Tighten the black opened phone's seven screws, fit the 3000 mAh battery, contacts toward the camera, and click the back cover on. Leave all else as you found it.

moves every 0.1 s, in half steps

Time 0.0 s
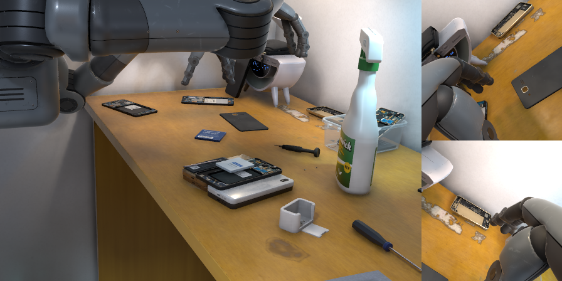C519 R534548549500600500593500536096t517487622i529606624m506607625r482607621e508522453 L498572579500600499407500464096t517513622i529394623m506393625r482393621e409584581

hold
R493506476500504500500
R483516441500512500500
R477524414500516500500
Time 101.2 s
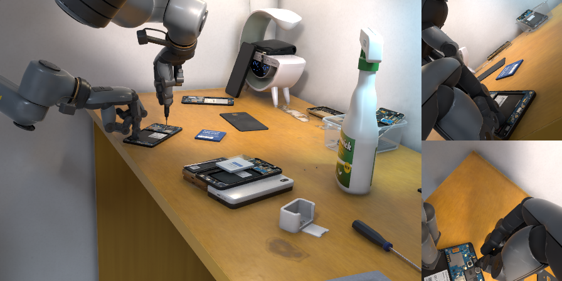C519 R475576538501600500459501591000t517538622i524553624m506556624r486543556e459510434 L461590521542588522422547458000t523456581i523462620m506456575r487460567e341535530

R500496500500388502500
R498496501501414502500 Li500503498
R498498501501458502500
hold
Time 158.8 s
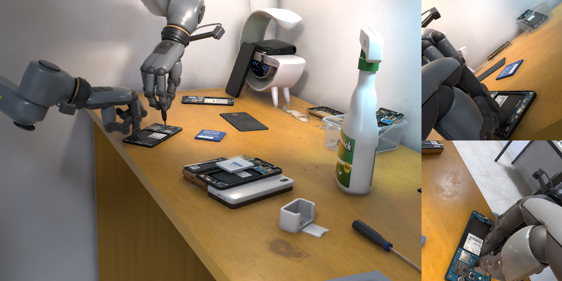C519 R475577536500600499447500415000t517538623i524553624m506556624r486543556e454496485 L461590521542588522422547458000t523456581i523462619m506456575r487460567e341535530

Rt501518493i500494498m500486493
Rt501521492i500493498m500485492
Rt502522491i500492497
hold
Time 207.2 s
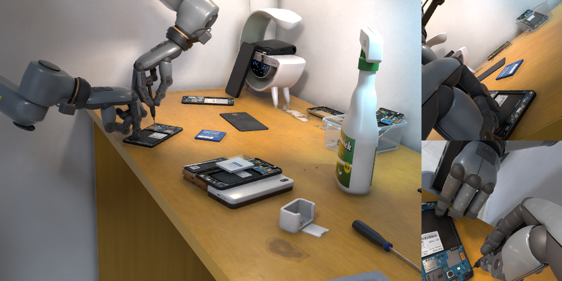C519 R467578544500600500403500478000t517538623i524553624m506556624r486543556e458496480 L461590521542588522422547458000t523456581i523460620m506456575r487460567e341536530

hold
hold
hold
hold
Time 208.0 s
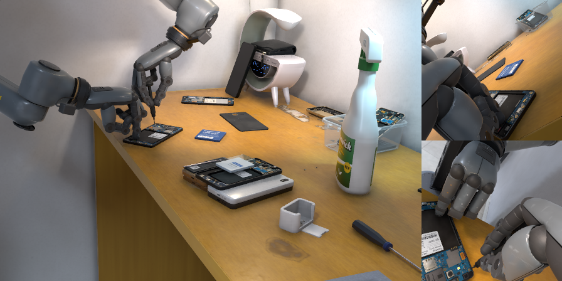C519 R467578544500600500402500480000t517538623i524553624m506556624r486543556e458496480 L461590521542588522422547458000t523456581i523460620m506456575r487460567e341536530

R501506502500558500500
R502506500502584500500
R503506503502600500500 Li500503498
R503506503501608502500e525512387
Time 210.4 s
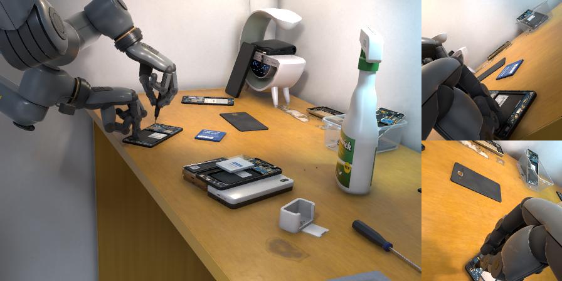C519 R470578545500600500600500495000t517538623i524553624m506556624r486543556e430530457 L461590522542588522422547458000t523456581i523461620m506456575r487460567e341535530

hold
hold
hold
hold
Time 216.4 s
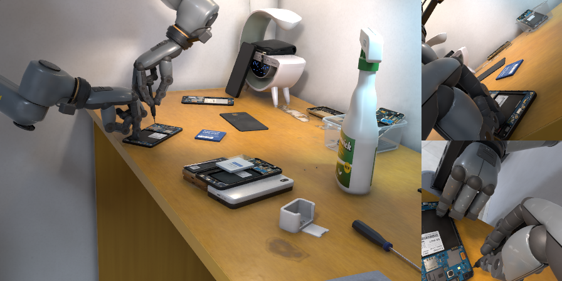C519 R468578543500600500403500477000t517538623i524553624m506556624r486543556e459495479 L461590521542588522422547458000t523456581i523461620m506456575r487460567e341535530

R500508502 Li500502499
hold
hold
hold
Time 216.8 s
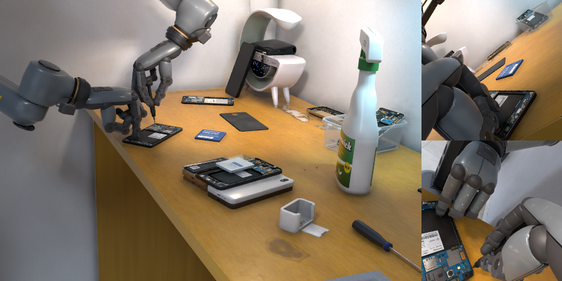C519 R467578543500600500403500477000t517538623i524553624m506556624r486543556e458495480 L461590521542588522422547458000t523456581i523461620m506456575r487460567e341535530

hold
hold
hold
hold
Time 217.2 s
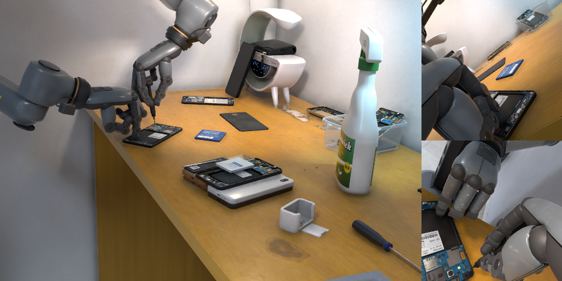C519 R467578543500600500403500477000t517538623i524553624m506556624r486543556e459495480 L461590521542588522422547458000t523456581i523461620m506456575r487460567e341535530

hold
hold
hold
Li500502499
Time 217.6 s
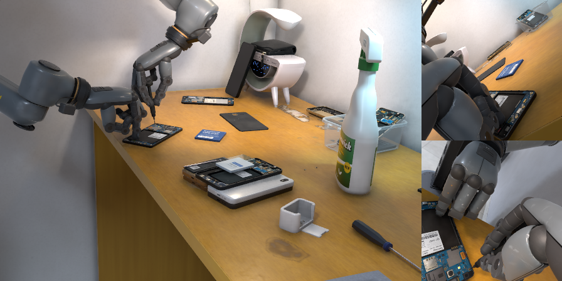C519 R467578543500600500403500477000t517538623i524553624m506556624r486543556e459495480 L461590521542588522422547458000t523456581i523461620m506456575r487460567e341535530

R502504500500508500500
R502506500500534500500
R501508502500562502500e527508439
R501508502501588502500e535510412
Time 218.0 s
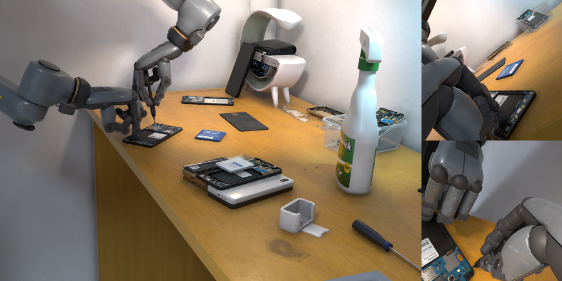C519 R467578544501600500400501509000t517539623i524553624m506556624r486543556e462496473 L461590522542588522422547458000t523456581i523461620m506456575r487460567e341535530

R503508503501602502500
R506508501501608502500
R506508501500606502500
R506508501500602500500
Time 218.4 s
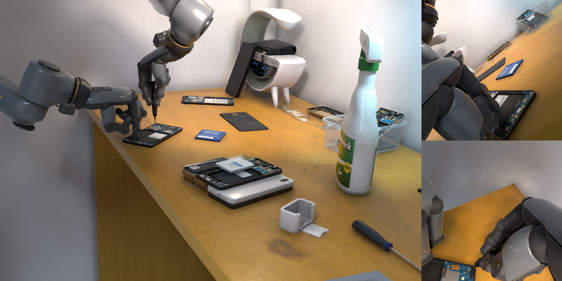C519 R468578545501600499435501576000t517538623i524553624m506556624r486543556e467498451 L461590521542588522422547458000t523456581i523461620m506456575r487460567e341535530

R504508501502596500500e494518421
R502508500501590502500e477538431 Li500502499
R502508500503588503500e460556445
R504508501502592500500e440574457
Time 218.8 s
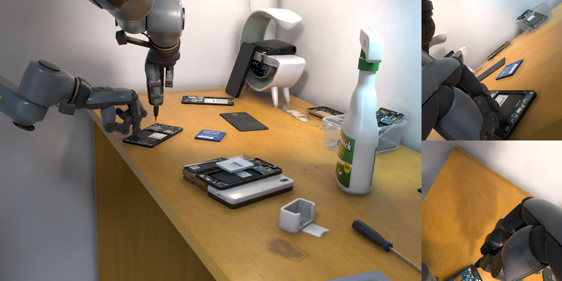C519 R469578545500600500495500600000t517538623i524553624m506556624r486543556e463504437 L461590521542588522422547458000t523456581i523461620m506456575r487460567e341535530

R504508501502598500500e420590475
R506508499500606500500e406594496
R507508498500610500500e405584520
R507508498500610500500e412570541
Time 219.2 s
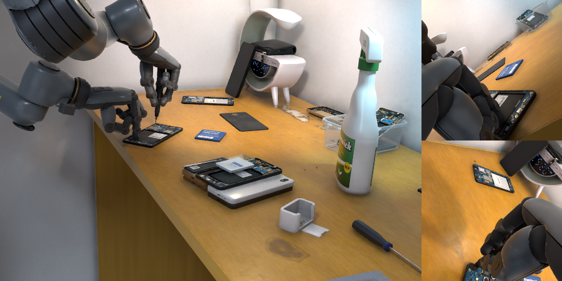C519 R470578545499600500566500575000t517538623i524553624m506556624r486543556e446522436 L461590521542588522422547458000t523456581i523460620m506456575r487460567e341535530

R505508497500610500500e420554559
R503508495498608500500e429538575
R501508494498608500500e442520587
R501508496498588500500e463506576
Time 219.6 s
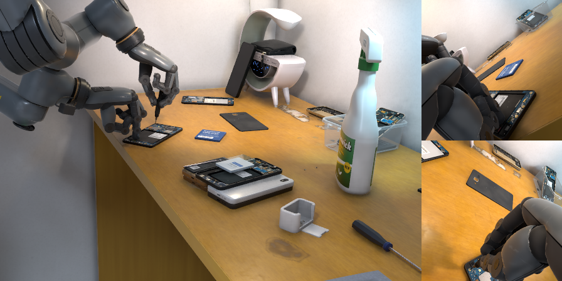C519 R470578544499600501600501507000t517538623i524553624m506556624r486543556e431531451 L461590521542588522422547458000t523456581i523460620m506456575r487460567e341535530

R500508498499548498500e483500543
hold
hold
hold
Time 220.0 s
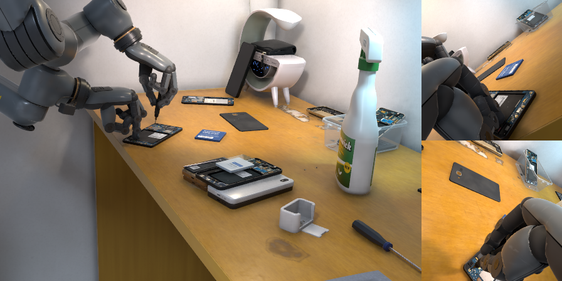C519 R470578544501600500600499495000t517538623i524553624m506556624r486543556e429530456 L461590521542588522422547458000t523456581i523460620m506456575r487460567e341535530

hold
hold
hold
hold
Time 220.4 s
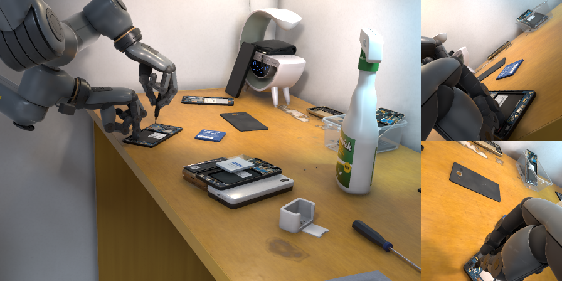C519 R470578544501600500600499495000t517538623i524553624m506556624r486543556e429530456 L461590521542588522422547458000t523456581i523460620m506456575r487460567e341535530

hold
hold
hold
R502496500
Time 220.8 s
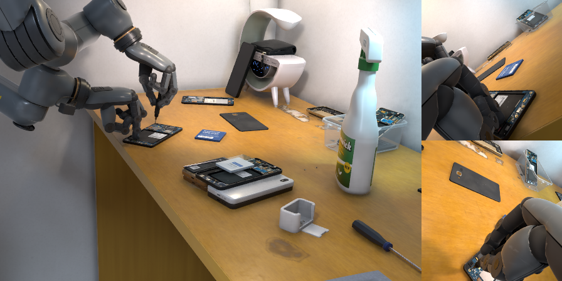C519 R470578544501600500600499495000t517538623i524553624m506556624r486543556e429530456 L461590521542588522422547458000t523456581i523460620m506456575r487460567e341535530

R502486500500496502500
R502486500500478500500
R502494500500454500500
R501498502500426500500
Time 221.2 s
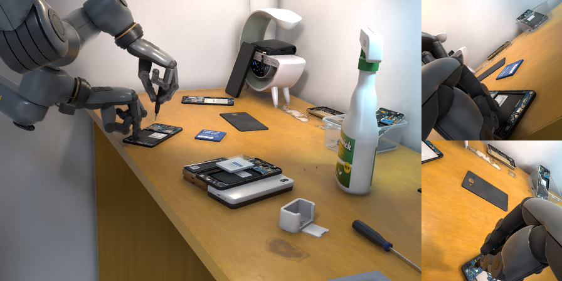C519 R470575544500600500598500518000t517538623i524553624m506556624r486543556e431530452 L461590522542588522422547458000t523456581i523460620m506456575r487460567e341535530

R501498504500404500500e558476421
R501500504500392500500
R499498504500390500500
R497498503502390500500e581434452
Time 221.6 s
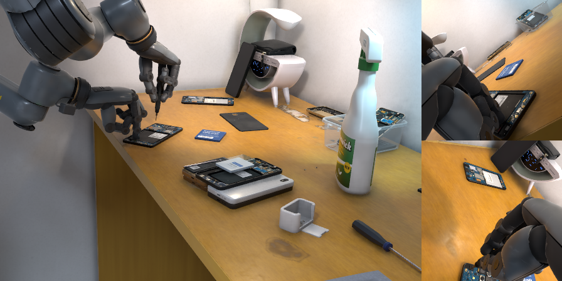C519 R469575545501600499557500582000t517538623i524553624m506556624r486543556e445523437 L461590521542588522422547458000t523456581i523460620m506456575r487460567e341535530

R498498501501392502500
R500498500500398502500
R502500500500406500500
R502502499500410502500
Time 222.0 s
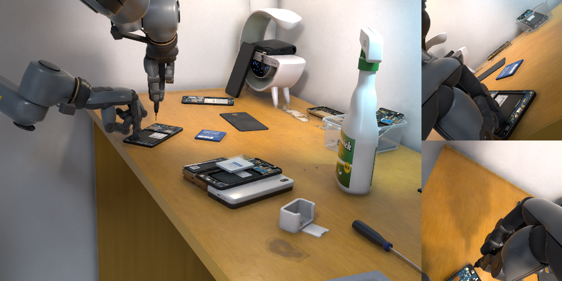C519 R469576545501600499487501599000t517538623i524553624m506556624r486543556e462506435 L461590521542588522422547458000t523456581i523460620m506456575r487460567e341535530

R502500499500412502500
R502498499500410502500
R498500500500402502500
R496500499500394502500 Li500503498
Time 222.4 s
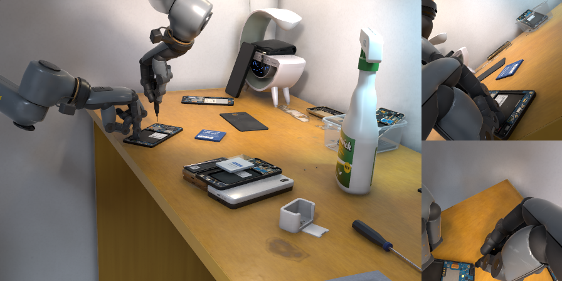C519 R469576544501600500434501575000t517538623i524553624m506556624r486543556e468497447 L461590521542588522422547458000t523456581i523460620m506456575r487460567e341535530

R496500499500390502500
R498502500500390502500
R500502498498390501500
R500500498498400500500 Li500503498
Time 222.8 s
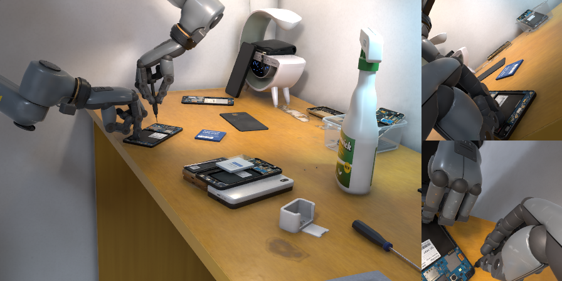C519 R469576543500600501400500495000t517538623i524553624m506556624r486543556e463496470 L461590522542588522422547458000t524456581i523460620m506456575r487460567e341535530

R500498498498438500500 Li500504498
hold
Li500505498
hold
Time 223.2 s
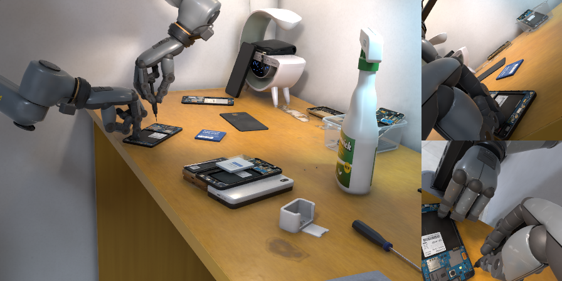C519 R469576543500600500403500478000t517538623i524553624m506556624r486543556e460495478 L461590522542588522422547458000t523456581i523461620m506456575r487460567e341535530

R500502502
hold
hold
hold
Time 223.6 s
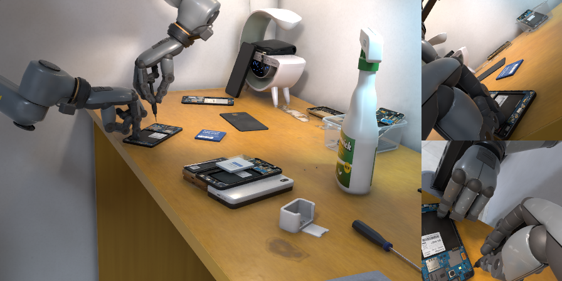C519 R468576543500600500402500478000t517538623i524553624m506556624r486543556e460495478 L461590522542588522422547458000t523456581i523461620m506456575r487460567e341535530

R502500500 Li500504498
hold
hold
Li500503498
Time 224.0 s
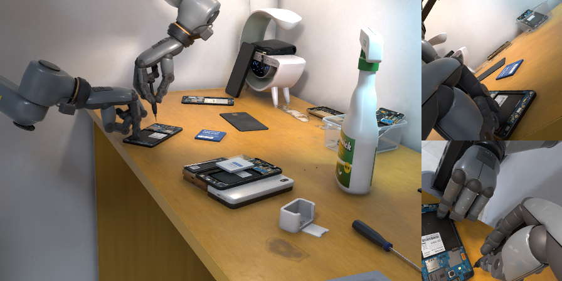C519 R468576543500600500402500478000t517538623i524553624m506556624r486543556e460495478 L461590521542588522422547458000t523456581i523461620m506456575r487460567e341535530

R502502500
R500506502
R497508503
R497508503
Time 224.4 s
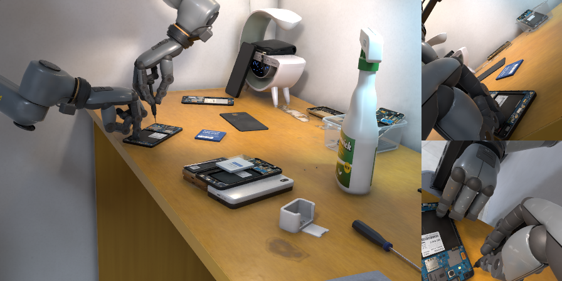C519 R468577543500600500402500478000t517538623i524553624m506556624r486543556e459495479 L461590522542588522422547458000t523456581i523461620m506456575r487460567e341535530

R498508501
R500508502
R500506502
R502504500
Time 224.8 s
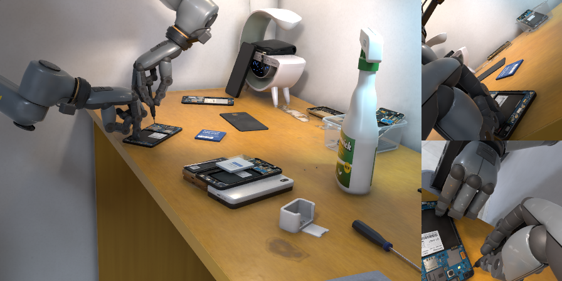C519 R467578544500600500402500478000t517538623i524553624m506556624r486543556e459496479 L461590522542588522422547458000t523456581i523461620m506456575r487460567e341535530

hold
R502504500
Li500504498
hold
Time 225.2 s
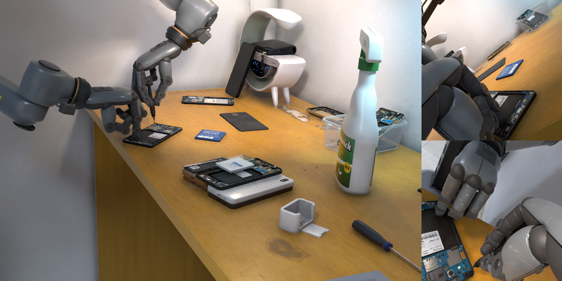C519 R467578544500600500402500478000t517538623i524553624m506556624r486543556e459496479 L461590522542588522422547458000t523456581i523461620m506456575r487460567e341535530

hold
hold
hold
hold
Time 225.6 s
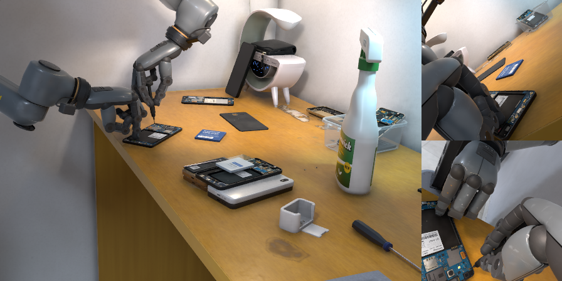C519 R467578544500600500402500478000t517538623i524553624m506556624r486543556e459496479 L461590521542588522422547458000t523456581i523461620m506456575r487460567e341535530

hold
hold
hold
R502504500500504500500
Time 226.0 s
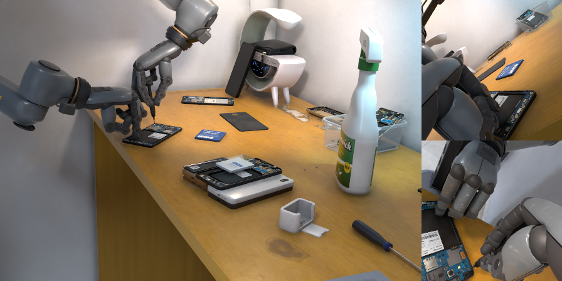C519 R467578544500600500402500478000t517538623i524553624m506556624r486543556e459496479 L461590522542588522422547458000t523456581i523461620m506456575r487460567e341535530

R502506500500528500500
R501506502500556502500e525506446
R503506503500582502500
R503508503500600502500
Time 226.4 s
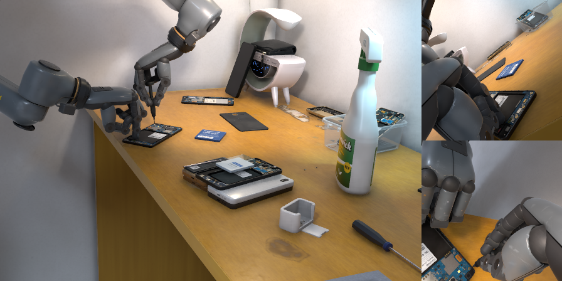C519 R467578544501600499403501523000t517538623i524553624m506556624r486543556e463497469 L461590522542588522422547458000t523456581i523461620m506456575r487460567e341535530

R503506503502608500500
R504506501502608500500e518506391
R506508501501602502500
R506508501501598502500e494516421
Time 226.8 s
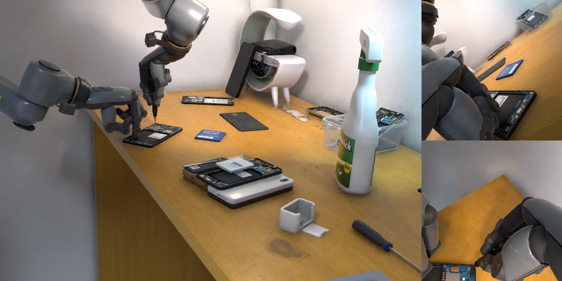C519 R468578545501600499446501584000t517538623i524553624m506556624r486543556e467498448 L461590521542588522422547458000t523456581i523461620m506456575r487460567e341535530

R504508501501592502500e476538428
R501506502502588500500e461554441
R504506501502590500500
R504506501502598500500
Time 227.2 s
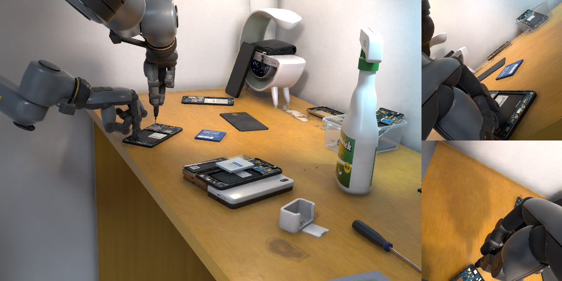C519 R469578545500600499509501600000t517538623i524553624m506556624r486543556e460508436 L461590521542588522422547458000t523456581i523461620m506456575r487460567e341535530

R504506501502606500500
R506506499500608500500
R507508498500608498500 Li500503498
R505508497500610498500
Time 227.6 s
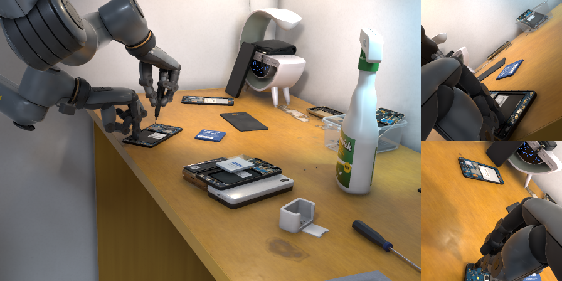C519 R470578545500600500577500564000t517538623i524553624m506556624r486543556e441526438 L461590521542588522422547458000t523456581i523461619m506456575r487460567e341535530

R503508497500610500500e427540573
R503508497498610500500e445522585
R501508496498596500500e473504580
R499506498498556500500e493496546
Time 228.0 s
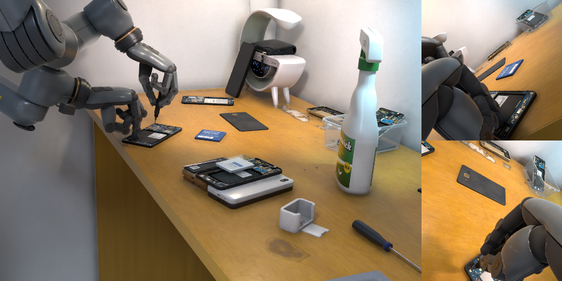C519 R470578544500600501600500498000t517538623i524553624m506556624r486543556e430531454 L461590522542588522422547458000t523456581i523462619m506456575r487460567e341535530

Li500504498
hold
hold
hold
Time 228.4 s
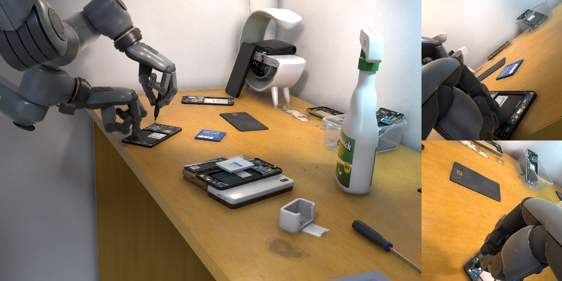C519 R470578544500600500600500495000t517538623i524553624m506556624r486543556e430530456 L461590522542588522422547458000t523456581i523462619m506456575r487460567e341535530

hold
hold
hold
hold
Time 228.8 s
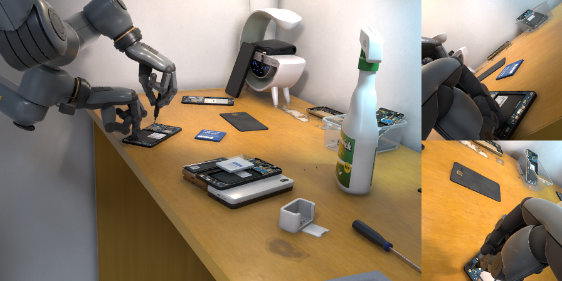C519 R470578544500600500600500495000t517538623i524553624m506556624r486543556e430530456 L461590522542588522422547458000t523456581i523462619m506456575r487460567e341536530

hold
hold
R502496500
R502486500500498500500
